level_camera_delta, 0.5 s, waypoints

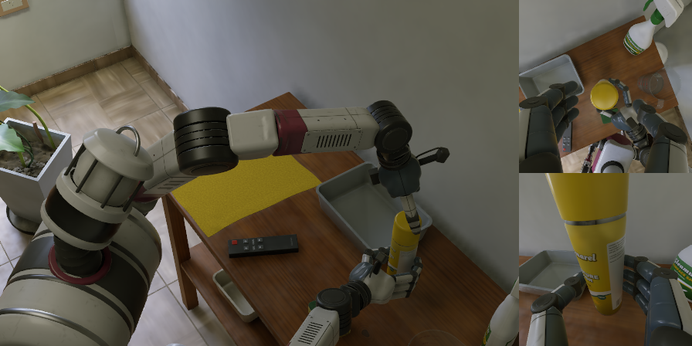R 269 1209 870, 68 26 68, 71 0 -71, 50, tips 0 -36 145, 23 30 147, 0 32 147, -23 31 147. L 266 1030 874, 30 95 2, 7 0 -100, 81, tips 0 50 145, 23 -48 147, 0 -48 147, -23 -48 147. Camera 1369, -2 73 69, 100 3 0

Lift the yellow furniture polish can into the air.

R499500500500500500485t500542482i500473491m500474493r500474493 L500540502500500499501t500500500i500500500m500500500r500500500
